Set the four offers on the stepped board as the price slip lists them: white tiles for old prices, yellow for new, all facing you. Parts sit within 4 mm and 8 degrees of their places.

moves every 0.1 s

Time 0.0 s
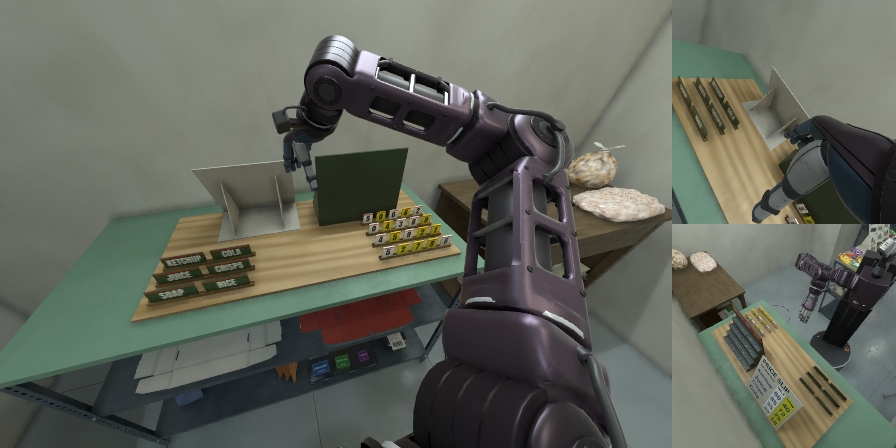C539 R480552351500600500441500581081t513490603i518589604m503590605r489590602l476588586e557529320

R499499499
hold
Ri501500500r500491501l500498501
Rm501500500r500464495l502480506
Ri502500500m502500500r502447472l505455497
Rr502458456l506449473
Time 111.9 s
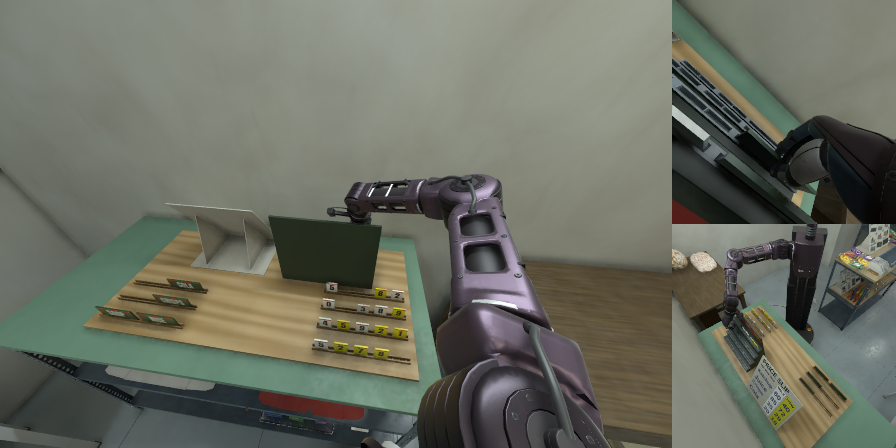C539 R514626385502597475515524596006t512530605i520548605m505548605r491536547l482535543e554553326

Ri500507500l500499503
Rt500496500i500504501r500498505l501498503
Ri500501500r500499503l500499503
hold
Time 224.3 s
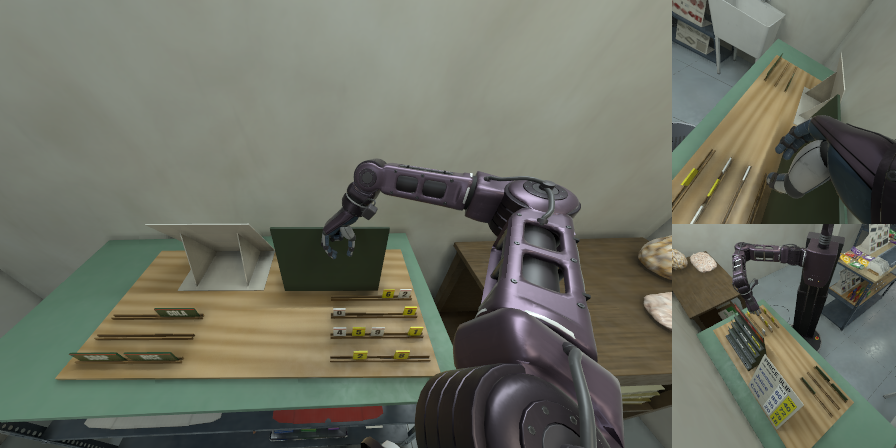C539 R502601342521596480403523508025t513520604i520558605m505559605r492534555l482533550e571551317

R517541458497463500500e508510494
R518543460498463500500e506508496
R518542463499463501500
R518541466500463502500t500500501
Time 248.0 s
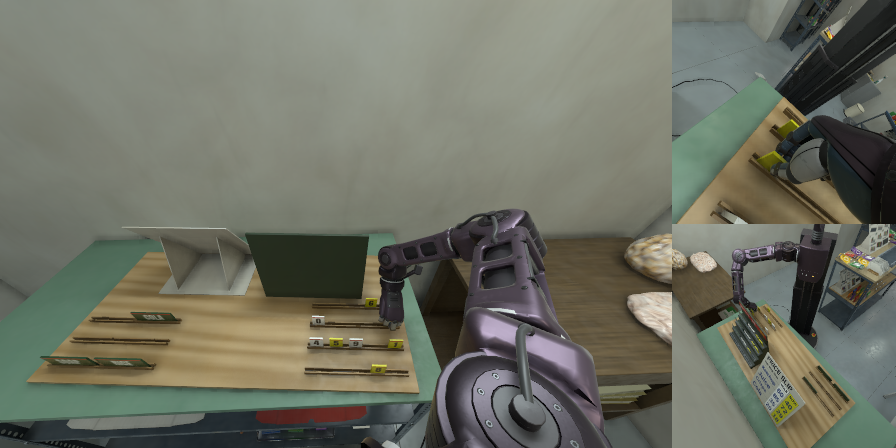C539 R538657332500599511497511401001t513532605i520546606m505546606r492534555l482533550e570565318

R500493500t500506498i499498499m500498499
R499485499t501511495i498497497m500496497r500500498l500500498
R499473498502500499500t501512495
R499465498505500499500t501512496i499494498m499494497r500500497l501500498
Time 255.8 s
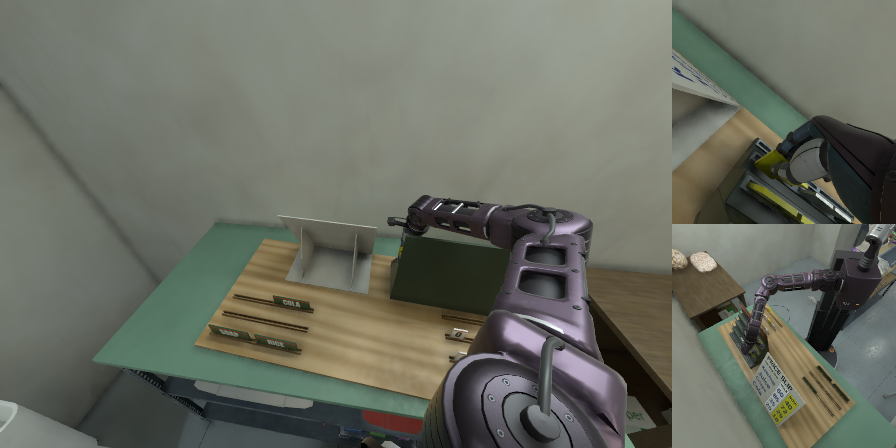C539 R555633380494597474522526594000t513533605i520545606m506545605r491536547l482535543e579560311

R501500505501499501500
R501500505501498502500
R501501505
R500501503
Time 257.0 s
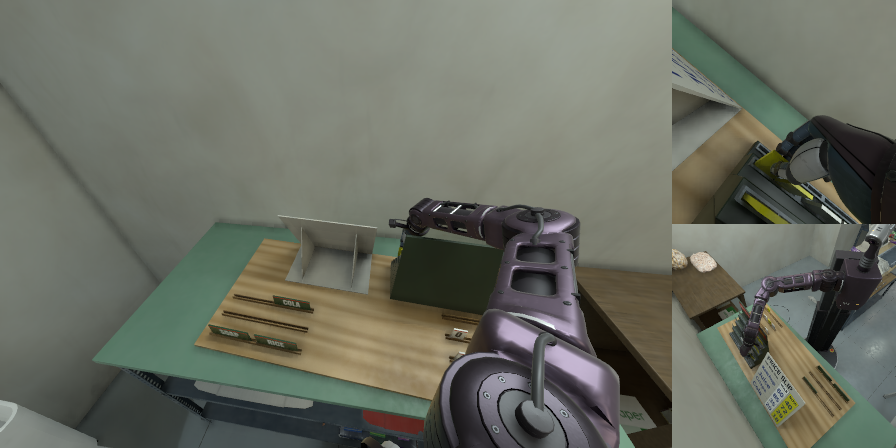C539 R555636382493597475520526595000t513533605i520545606m506545605r491536547l482535543e577561313

R498502494
R498502494
R499502494
R499502496
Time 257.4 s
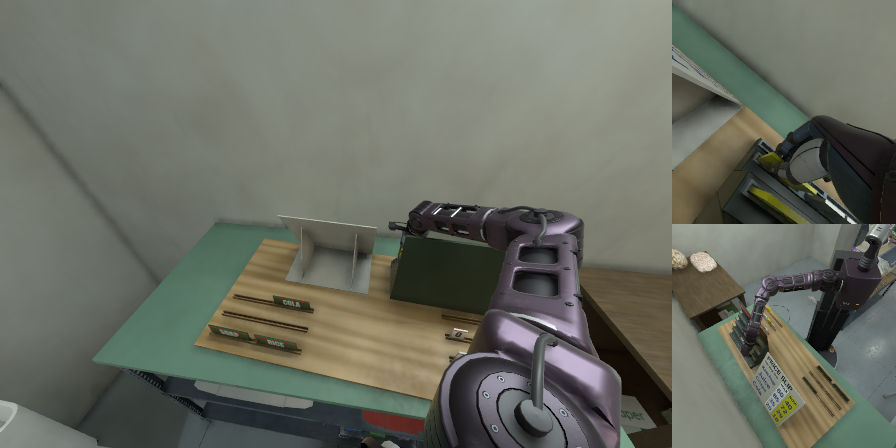C539 R555638380493597475520526595000t513533605i520545605m506545605r491536547l482535543e578561312

R499501497
hold
hold
hold
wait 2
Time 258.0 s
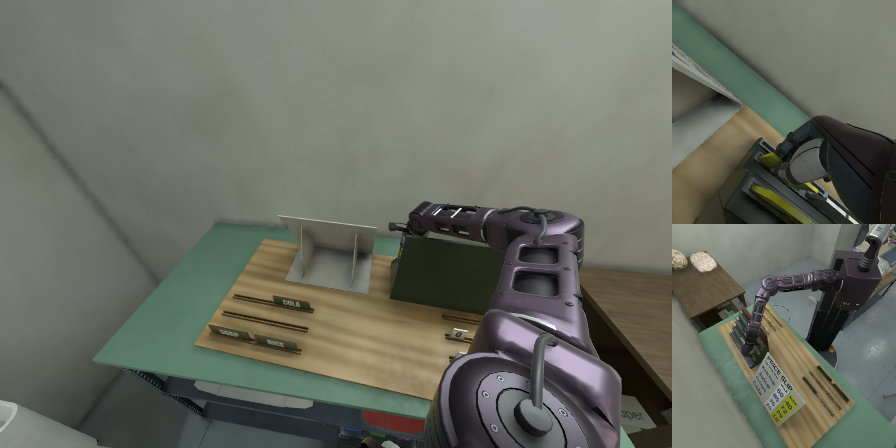C539 R555638380493597475520526595000t513532605i520545605m506545605r491536547l482535543e578561312

R499499498
hold
hold
Rt500510497i499496499m499496499
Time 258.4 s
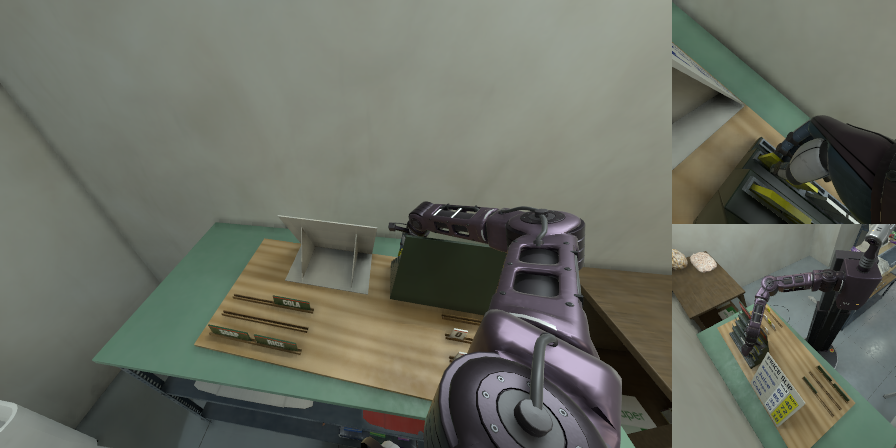C539 R555638380493597475520526595000t513532605i520545605m506545605r491536547l482535543e578561312

Rt500504499i500498500m500498500
Rt500499500i500501500m500501500
Rt500497500i500503500m500503500
Rt500496499i500506500m500505499
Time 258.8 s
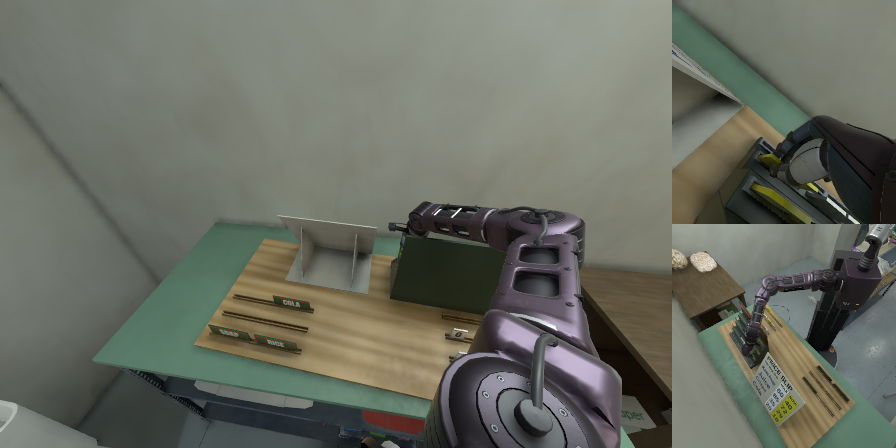C539 R555638380493597475520526595005t513530605i520547606m505547606r491536547l482535543e578561312

Rt500493499i500508499m500508499r500500501l500499503
Rt500495500m500506500r500498505
Ri500503500r500499504l500499505
R499498499
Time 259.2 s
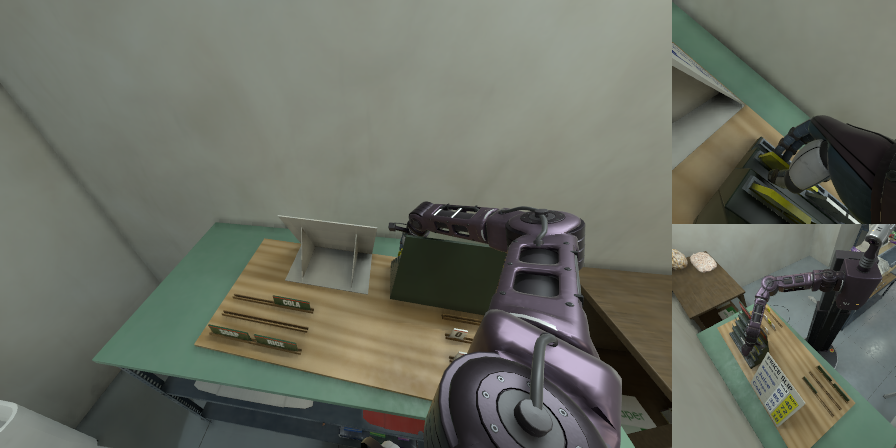C539 R555638380493597475520526594017t513524605i520554605m506554605r491535551l482534547e578561312

R499491499t500501500r500500502
R499482499l500500501
R498468501501497500500r500500502l500500501
R496455503502493499500
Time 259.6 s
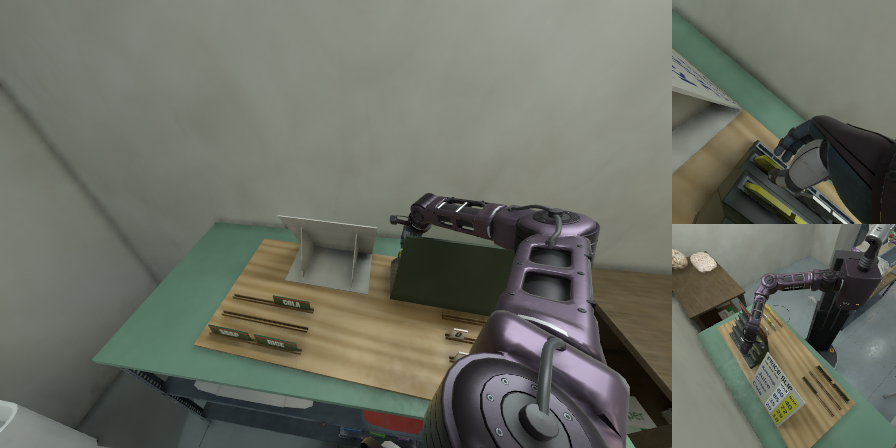C539 R555629380494597476518525595016t513525605i520554605m506554605r491535553l481534549e580559310

R491444505504485499500r500500502l501500501
R485438504506478498500
R480439498508472499500
R477445489510468500500r500499501l500499501
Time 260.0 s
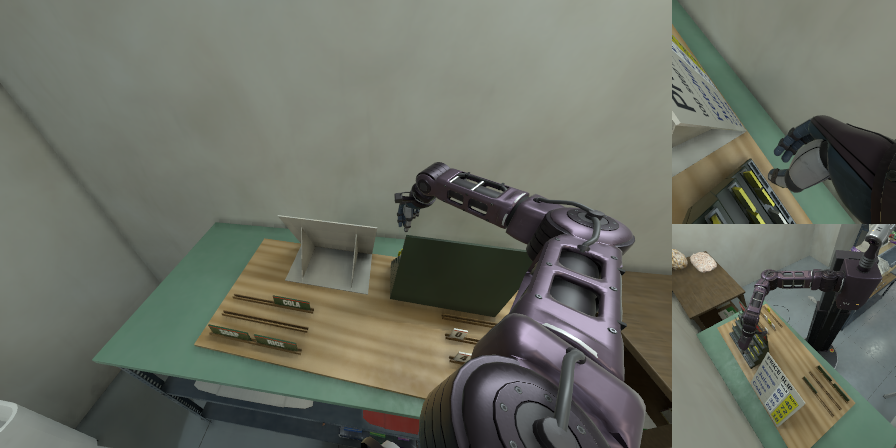C539 R549606381502599484488516598016t513525605i520554605m506554605r492534555l482534550e584557307

R474458477511466502500
R472470467512465504500
R470484459511464505500
R468494455510464506500
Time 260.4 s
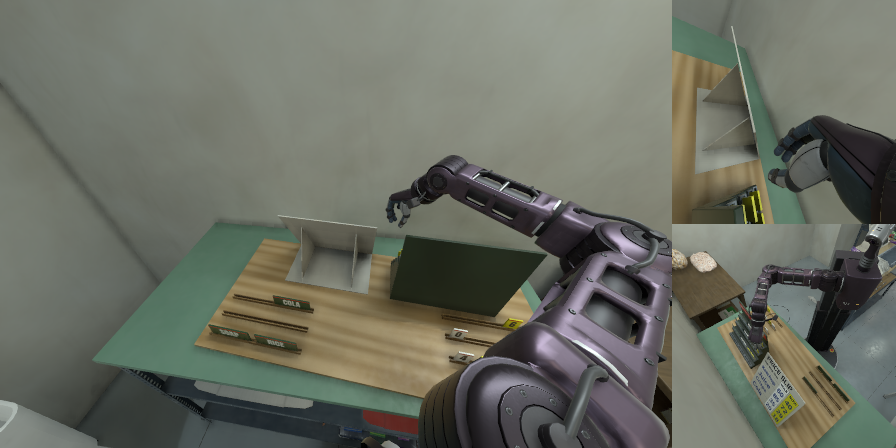C539 R539596369501600501444500583016t513525605i520554605m505554605r492534556l482533550e591557298

R466504454508464507500
R465512455507465507500t500499500i500501500m500501500
R462520458506464507500
R460526462506464506500
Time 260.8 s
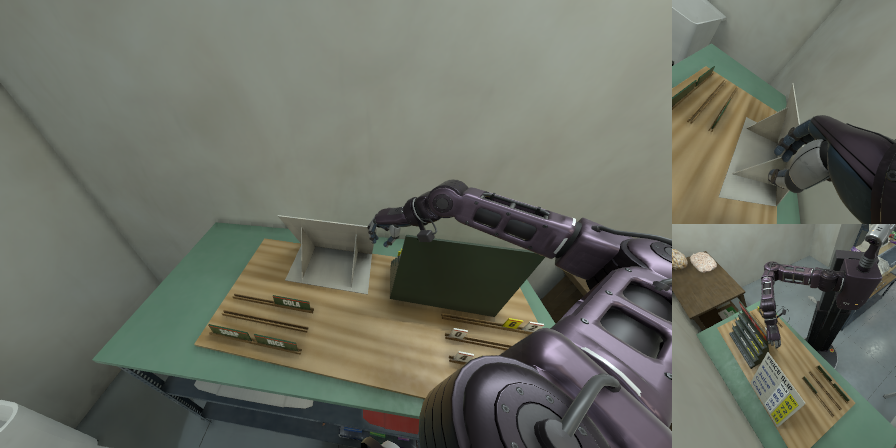C539 R525600353490599510413487547018t513524605i520554605m506555605r492534556l482533550e595558291

R458532468506463504500
R456537473507463503500
R454540480506463501500
R454541486506464499500
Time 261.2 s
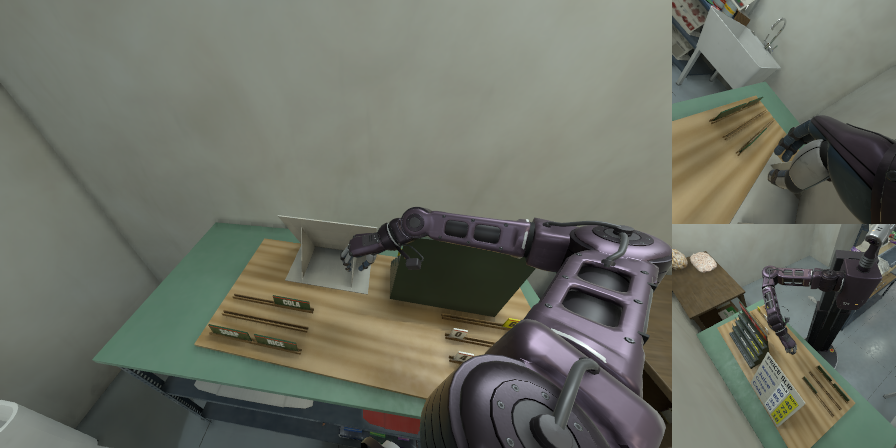C539 R510612344483598512402482504018t513524605i520555605m506555605r492534556l482533550e590558299

R454540492505464497500
R455538496505464496500
R455534499504464494500e437498550
R455531501504464492500e429497545
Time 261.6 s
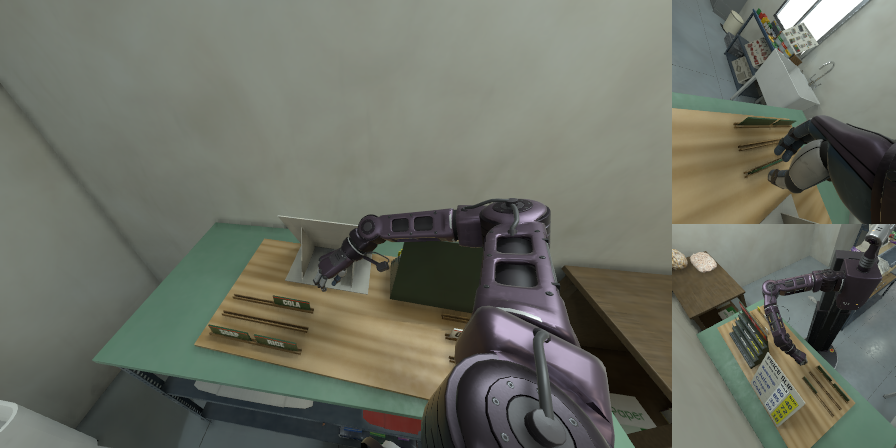C539 R491629342483598509413490451018t513524605i520555605m506555605r492534556l482533550e570560318

R456526504505464490500
R457526504505465488500
R458524505507466487500
R459522505508467487500e420511511
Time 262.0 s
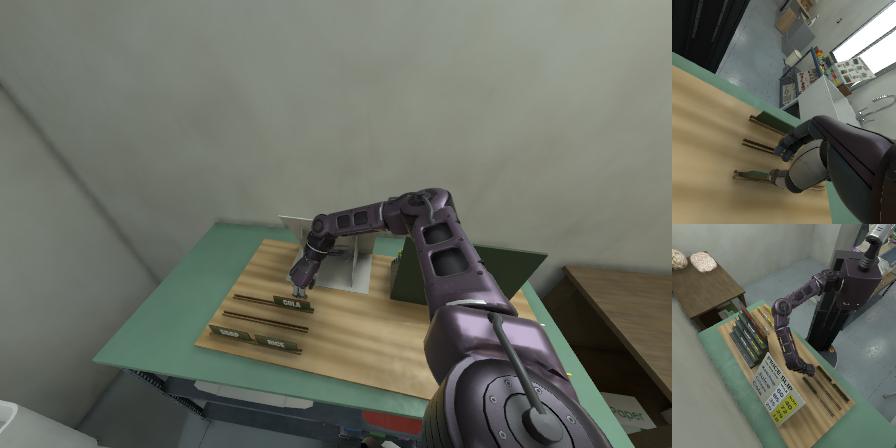C539 R475639344495599510445506417018t513524605i520555605m506555605r492534556l482533550e541562330

R462521505508469487500e423510502
R467521505509473488500
R475519503508481492500
R484517502506488495500
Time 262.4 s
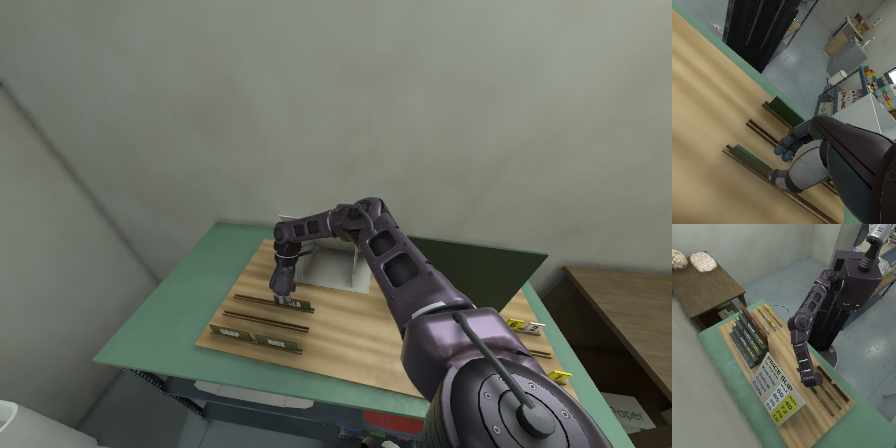C539 R464647347503598520477520405018t513524605i520555605m506555605r492534556l482533550e514567330

R493511501503494497500
R497505499
R499501499501499500500
hold
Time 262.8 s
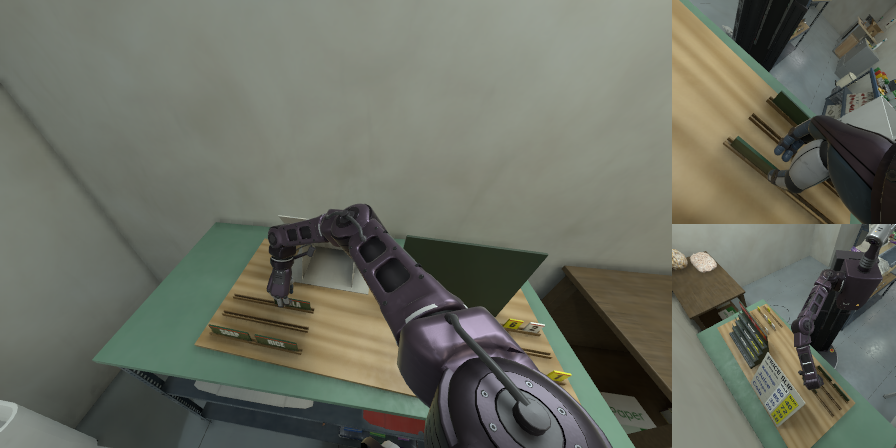C539 R462650347505598522481522404018t513524605i520555605m506555605r492534556l482533550e509569328

hold
R501507499501501500500
R502515500501502500500
R501520500
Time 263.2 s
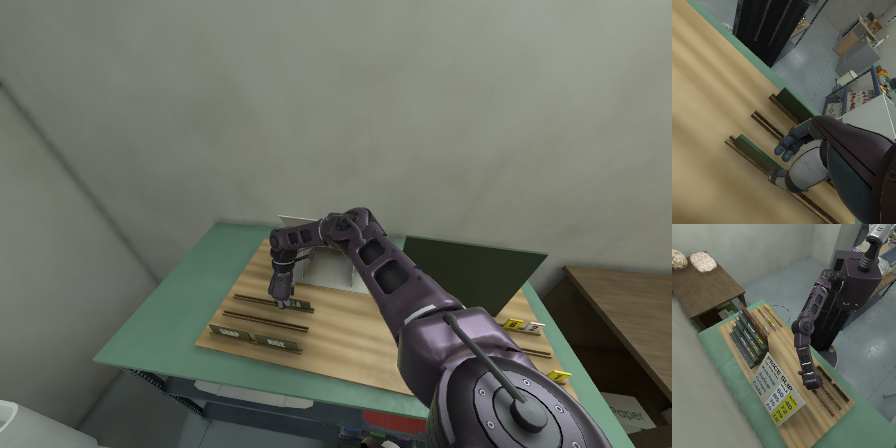C539 R463653347505597522480523405018t513524605i520555605m506555605r492534556l482533550e509571328

R501519499
R500512498
R500504499500500500500
hold
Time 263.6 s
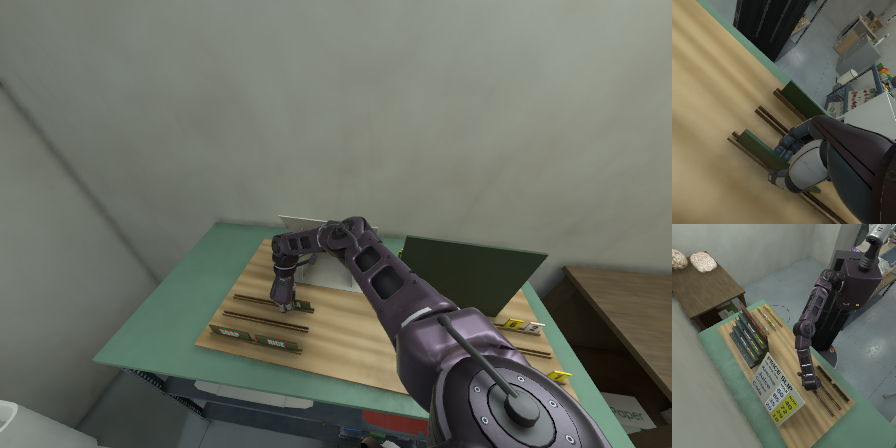C539 R463658347505597522479523405018t513524605i520555605m506555605r492534556l482533550e507576326

Rt500506500i500494500m500495500
hold
Rt500506500i500494500m500495500
Rt500506500i500494500m500495500
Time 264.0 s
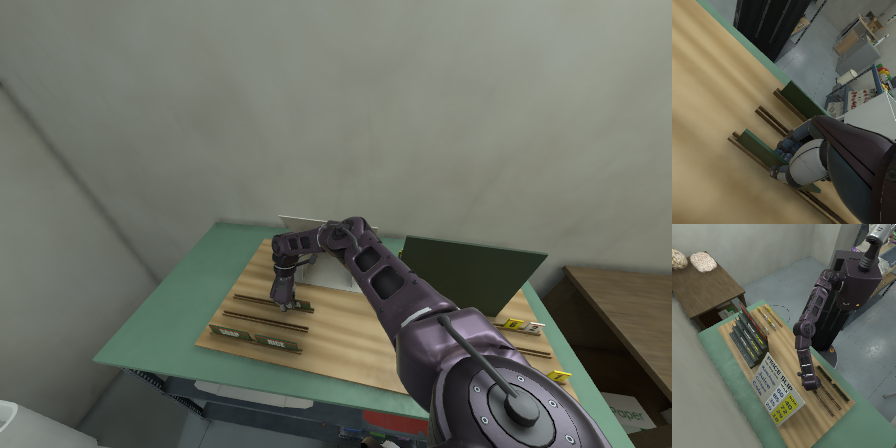C539 R463658347505597522480523405006t513530605i520548606m506550605r492534556l482533550e507576326

Rt500506500i500494500m500495500
Rt500506500i499494500m500495500
R500498498t500503499i499497499m500498500
R500494499t501508497i498495498m499498498r500500499l501500499
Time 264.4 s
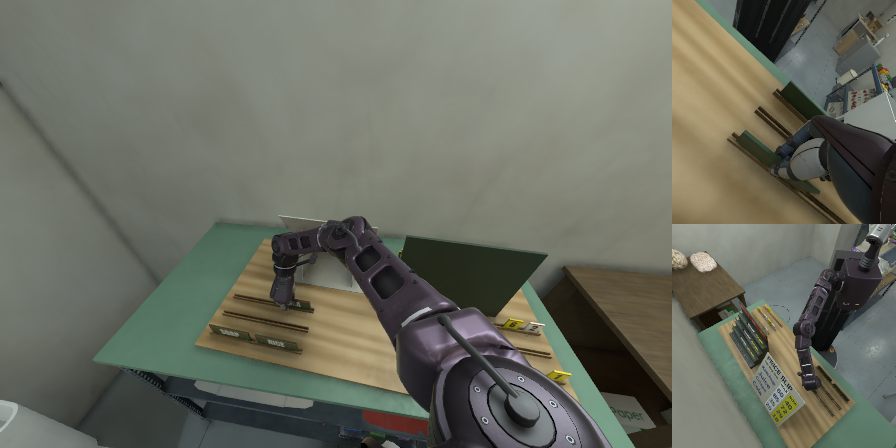C539 R463657347505597522479523405001t512531606i520545606m506546606r492534556l482533550e507575326

R500487499t501513495i498494497m499496497r500500497l501500498
R499477497t501514495i499495498e507479506
R499469495502500500500t501513496i499495498r500500497l501500498
R499466493504500499500l501500498
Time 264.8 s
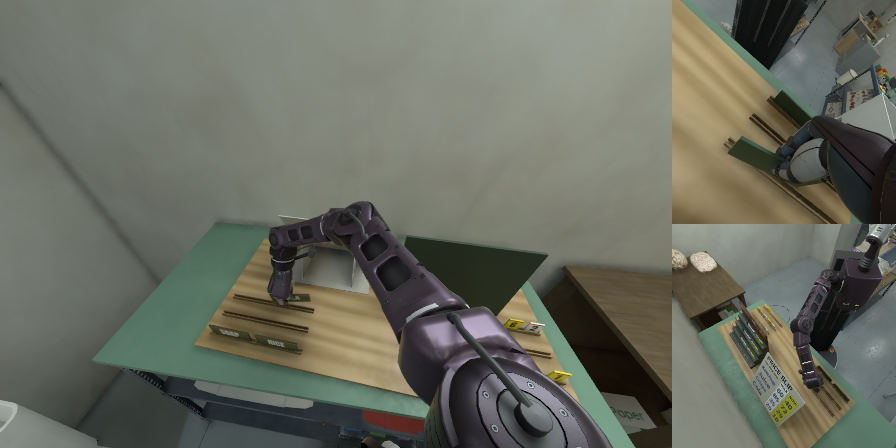C539 R463648347505597524479524405000t511533605i520543606m505546605r492534552l483533548e510568328

R498467491506500498500t503512496i499497498m500495498r500500498
R498475490507500498500r500500498l500500498
R497484490507500498500
R498492493505500499500r500500498l500500498
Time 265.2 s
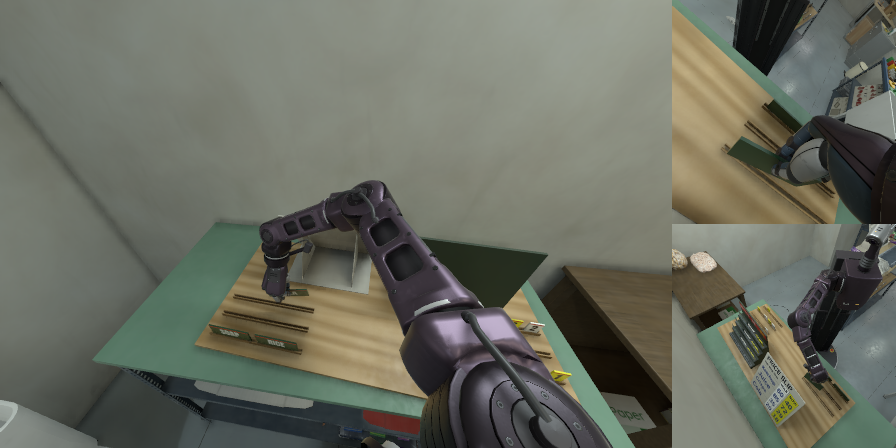C539 R462640344507594533480533408000t511533605i519543606m505546605r492533550l482533546e513559330

R499496496
hold
Rr500501499l500501499
hold
B498498500
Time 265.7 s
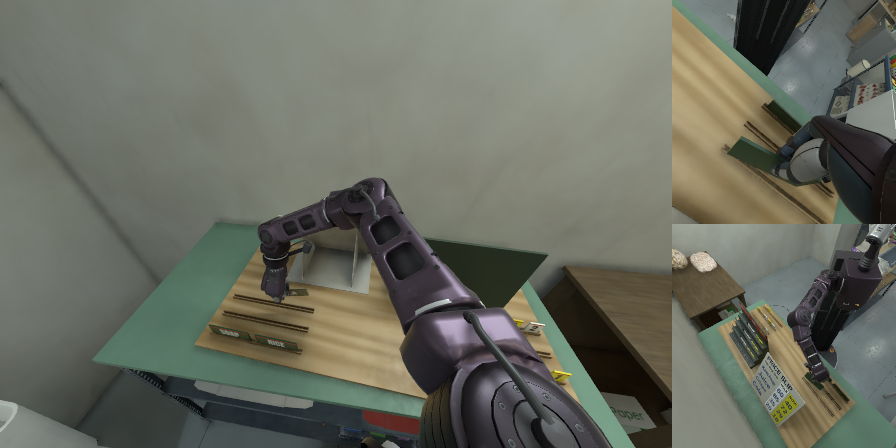C539 R462639343507594533480534408000t511533605i519543606m505546605r492534549l482533544e514557330

B493493500
Ri500498499r500501499l500501499 B487487500
B480479500
B473472500
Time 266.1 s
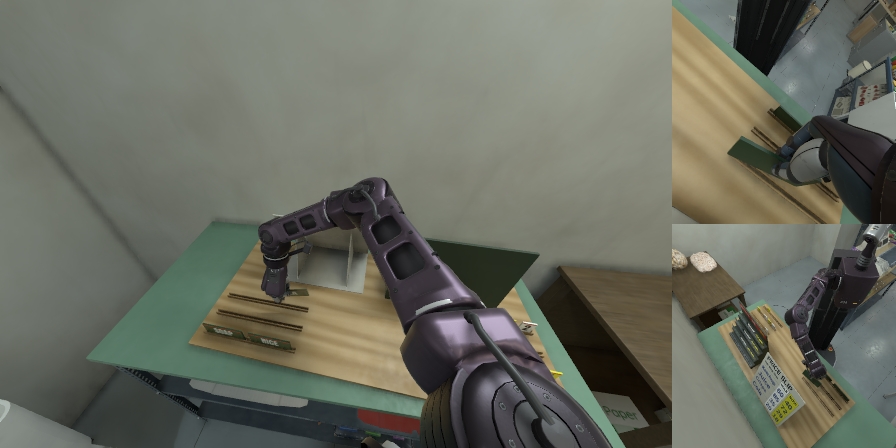C539 R463639343507594533480534408000t511533605i520543606m505546605r492535548l482534543e516557330

B466466500
Rr499501499 B462462500
B457458500
B455455500
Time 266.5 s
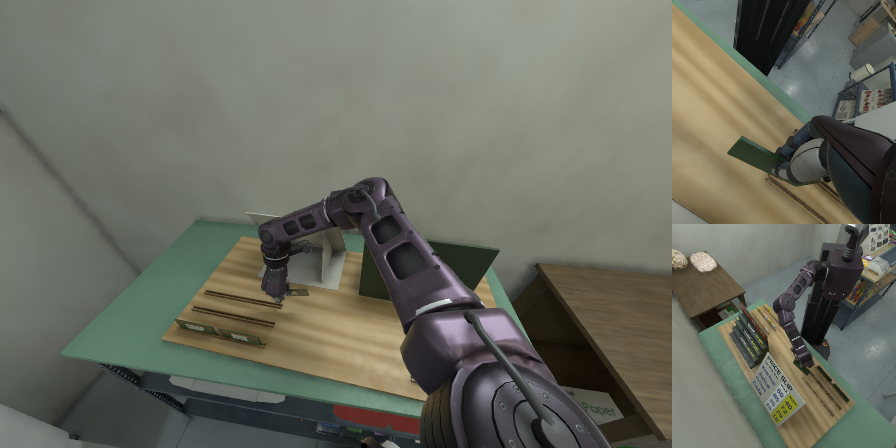C539 R462639343507594533480534408000t512533605i520543606m505546605r491536547l482535543e514557330

B452452499
B452451499
B452451500
B454453500
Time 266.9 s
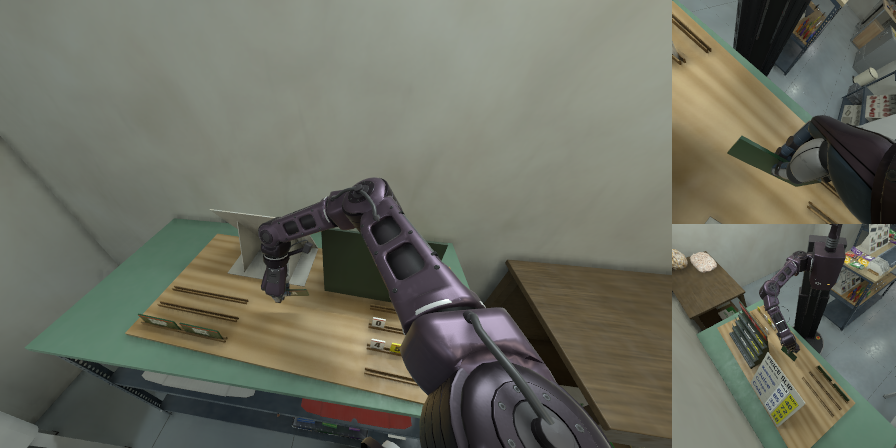C539 R462639344507594533480534408000t512533605i520543606m505546605r491536547l482535543e514557330

B456457500
B459460500
B464464500
B470469500
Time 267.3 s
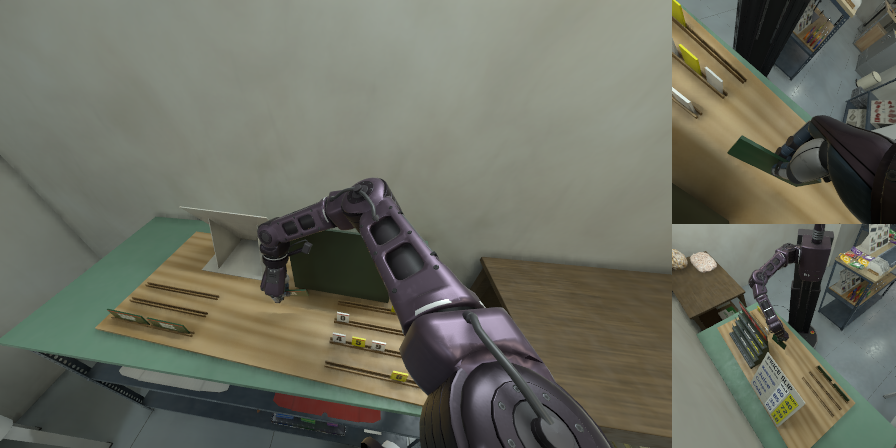C539 R461639343507594533480534408000t512533605i520543606m505546605r491536547l482535543e513557331

B476476500
B482483500
Rt504512495i499497498 B490490500
hold
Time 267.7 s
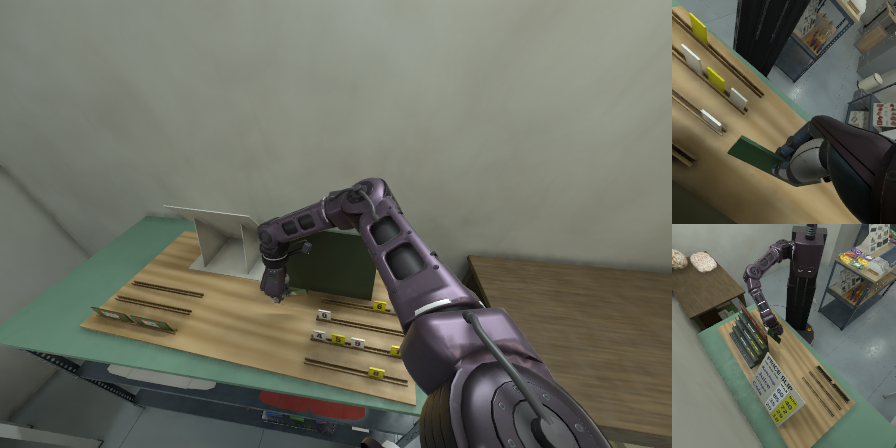C539 R461639343507594534480534408000t512533605i520543606m505546605r491536547l482535543e512557331

hold
hold
hold
hold
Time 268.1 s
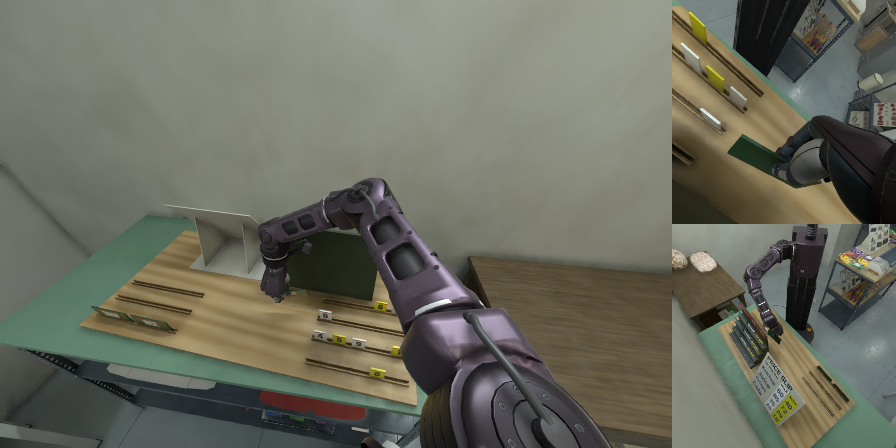C539 R462639343507594533480534408000t512532605i520543606m505546605r491536547l482535543e514557330

hold
hold
hold
R503491497500502501500
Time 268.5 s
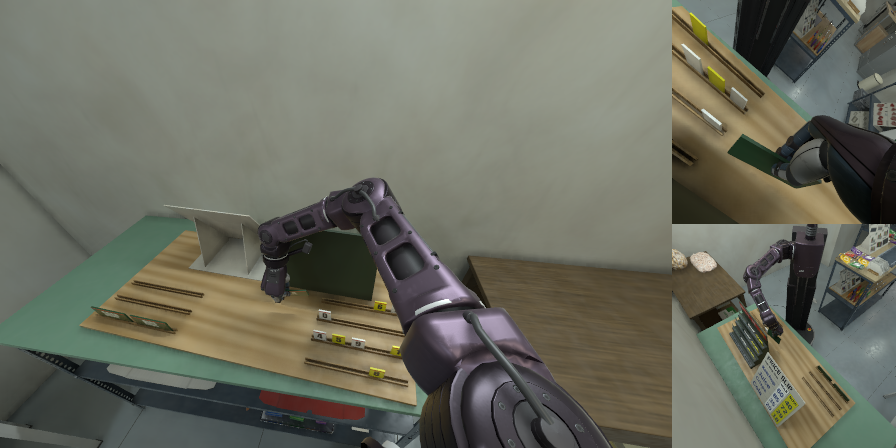C539 R462639343507594533480534408000t512532605i520543606m505546605r491536547l482535543e514557330

R508480494499505502500
R516468490497511505500
R524460486495518507500
R531454484495525510500
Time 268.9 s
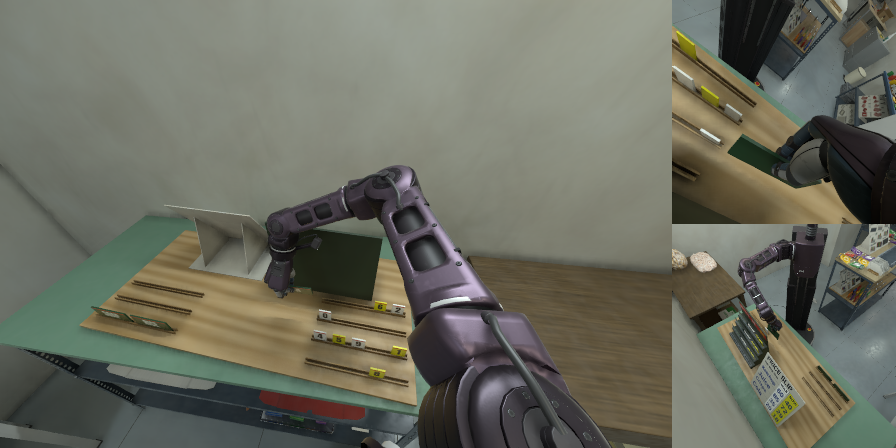C539 R467629340506595529466530411000t512532604i520543606m505546605r491536547l482535543e526551331

R535450483495531512500
R533452484496535512500
R530455487497536512500
R524459491498536511500
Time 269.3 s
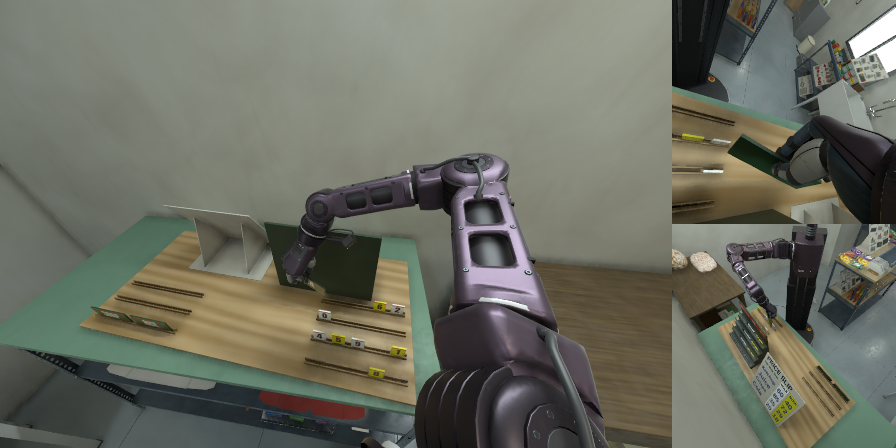C539 R480610335501597524427517434000t512532605i520543606m505546605r491536547l482535543e555544325

R519463496499536509500e550507476
R516466502499537507500
R514468507500538506500
R513471511501537505500t503512496i500498498m499495497
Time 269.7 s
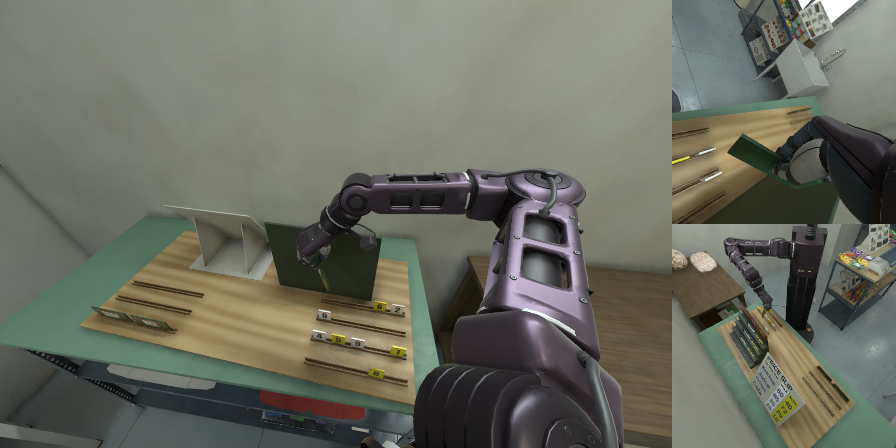C539 R486598335501597522405508471000t512532605i520543606m505546605r491536547l482535543e572546317

R511474515502537504500
R511476521501538503500
R511478526501538502500
R511480532500538500500
